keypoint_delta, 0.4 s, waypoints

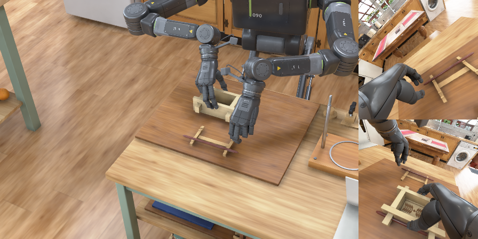R 66 1183 1452, 33 93 -18, -47 0 -88, 77, tips 15 0 124, 23 92 125, 6 92 125, -10 40 66, -22 39 59. L 117 1168 1240, 0 100 0, 47 0 88, 17, tips 15 -31 125, 24 -63 126, 7 -63 126, -10 -41 66, -22 -39 60. Base. Camera 1251, -4 66 75, 100 6 0

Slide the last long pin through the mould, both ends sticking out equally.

R500500500492500487506500514t500521500i499490500m500491499r500500500l500500499 L479521485499501499499500499t500500500i500500500m500500500r500500500l500501500 B500500500
